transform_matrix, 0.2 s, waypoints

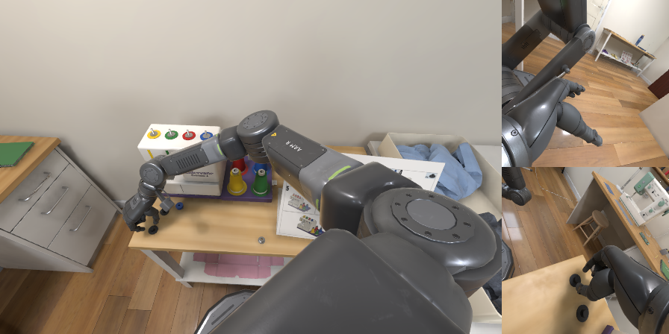R 478 46 802, 0 0 -100, 4 100 0, 15, tips 15 26 124, 15 67 125, 7 44 74, -10 40 66, -21 39 59. L -82 335 539, -77 44 -47, 51 86 -3, 96, tips 15 12 123, 21 -106 124, 4 -106 125, -13 -107 122, -28 -104 102. Base. Head -37 49. Camera 61 -46 1419, 51 -40 -76, -61 -80 1
right matrix: -0.999 0.043 -0.001 0.478 0.043 0.999 -0.002 0.046 0.001 -0.002 -1.000 0.802; gripper: 0.015; thumb: 0.015 0.026 0.124; index: 0.015 0.067 0.125; middle: 0.007 0.044 0.074; ring: -0.010 0.040 0.066; little: -0.021 0.039 0.059
left matrix: -0.390 0.507 -0.769 -0.082 0.258 0.861 0.437 0.335 0.884 -0.028 -0.467 0.539; gripper: 0.096; thumb: 0.015 0.012 0.123; index: 0.021 -0.106 0.124; middle: 0.004 -0.106 0.125; ring: -0.013 -0.107 0.122; little: -0.028 -0.104 0.102
base: 0.000 0.000 0.000
head: -0.650 0.851

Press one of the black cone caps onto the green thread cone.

right matrix: -0.999 0.043 -0.001 0.478 0.043 0.999 -0.002 0.046 0.001 -0.002 -1.000 0.792; index: 0.015 0.068 0.125; middle: 0.006 0.044 0.074
left matrix: -0.391 0.507 -0.768 -0.082 0.257 0.862 0.438 0.335 0.884 -0.026 -0.467 0.539
